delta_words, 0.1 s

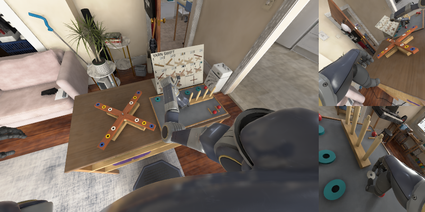R 167 652 447, 6 99 11, 86 0 -52, 13, tips 17 27 107, 17 65 108, 6 44 70, -10 40 62, -21 39 56. L -558 426 107, 21 91 35, -48 41 -78, 56, tips 15 -11 125, 21 -82 126, 4 -82 125, -13 -83 122, -27 -84 109. Base. Head -19 56. Camera 670, 0 83 56, 100 0 0

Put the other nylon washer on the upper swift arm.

R left 16 up 33 near 4 ccw 5 close 13t500505498i501492497m500500499r500500499l501500499 L right 0t500500500i500500500r500500500l500500500 B500500500 E500500
